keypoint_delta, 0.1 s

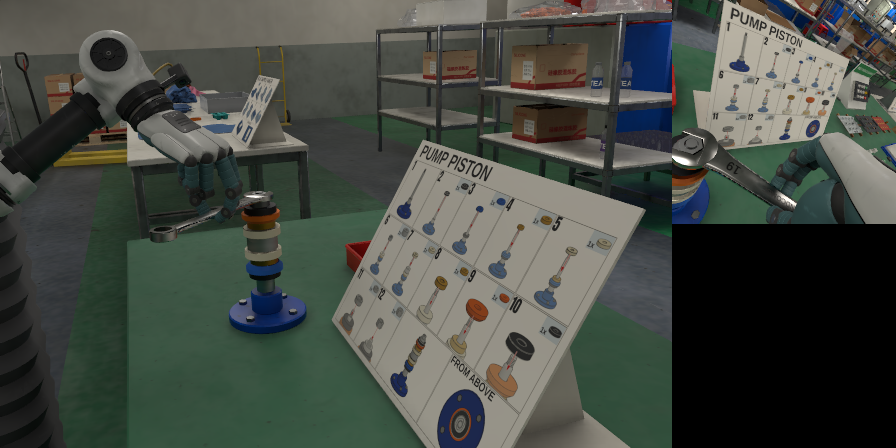R -167 210 782, 8 100 4, 89 -6 -44, 14, tips 15 32 124, 24 62 125, 8 61 125, -10 43 56, -22 41 51. Base. Camera 1209, -1 29 96, 100 4 0

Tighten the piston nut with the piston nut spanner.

R500500501511499495486501507t503527489i498487495m498483492r500500500l501499501
